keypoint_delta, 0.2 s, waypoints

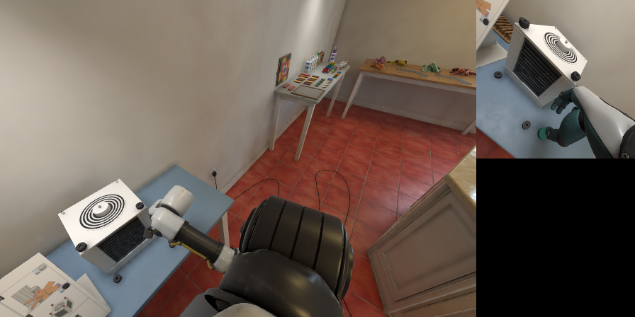R -269 635 341, 1 100 0, -88 0 47, 34, tips 15 22 124, 24 71 125, 6 71 125, -10 40 66, -22 39 59. Base. Head -64 42. Camera 795, 0 67 74, 100 0 0

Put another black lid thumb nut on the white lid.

R496533492502500508495500491t499500500m500501500r500500500l500500499 B500500500 E501500
